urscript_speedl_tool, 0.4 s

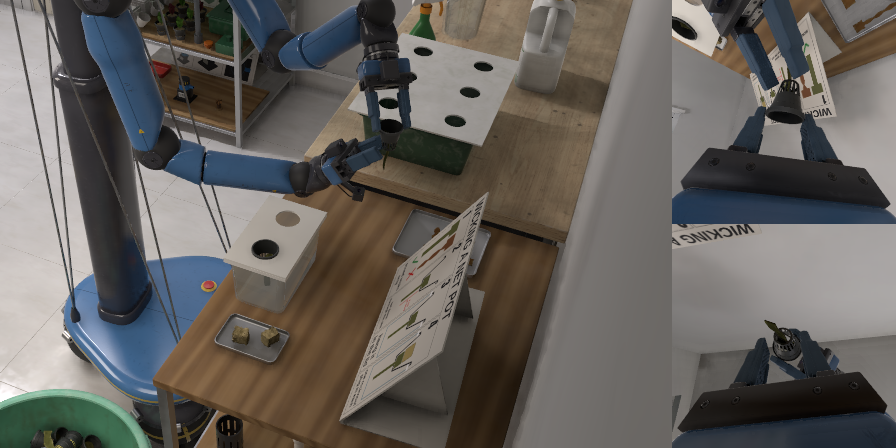R 147 973 1336, 67 -67 -32, 43 0 90, 44. L 163 909 1328, 17 69 -70, 97 0 23, 50. Base. Camera 1249, 4 66 75, 100 -6 0

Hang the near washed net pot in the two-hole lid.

speedl(in_tool([-0.124, 0.045, -0.099, -0.34, 0.00, 0.23]), a=5) # right
rq_move(147) # right
speedl(in_tool([0.000, 0.000, 0.000, 0.00, 0.00, 0.00]), a=5) # left
rq_move(121) # left
set_base([0.000, 0.000, 0.000])
